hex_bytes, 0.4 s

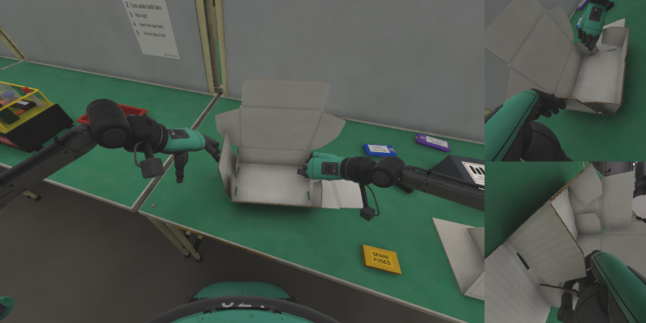R 221 485 356, 5 78 63, -100 0 8, 0, tips 16 40 105, 19 54 106, 7 45 62, -10 43 56, -22 42 51. L -111 375 286, 2 100 4, -79 4 -61, 95, tips 15 8 124, 21 -101 125, 4 -102 125, -12 -102 122, -28 -101 104. Base. Head 0 46. Camera 529, 0 77 63, 100 0 0

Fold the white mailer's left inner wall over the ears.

800800800800800800FFF8008008008008008008008008008008008008008008009C87148A19EF79C51F035800800800800800800800800800800800800800800800800800800800800
